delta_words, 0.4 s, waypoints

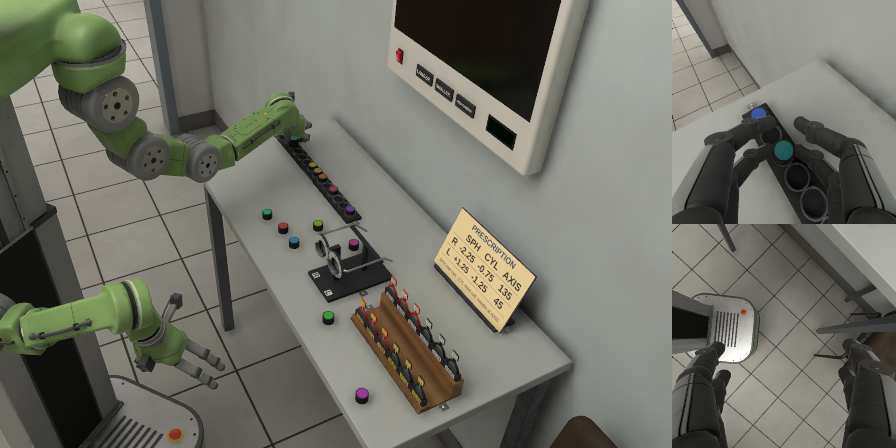R -267 995 755, 17 95 26, 95 -9 -31, 126, tips 18 -74 147, 18 74 147, -18 74 147, -18 -74 147. L -98 1044 1677, 9 71 70, 99 0 -13, 19, tips 18 18 146, 18 -18 147, -18 -19 147, -18 19 147. Base. Camera 1100, 2 64 77, 100 -3 0

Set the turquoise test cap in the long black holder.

R right 0 L down 8 tipaway 0 open 4t500502500i500498500m500510496r500490496 B500500500
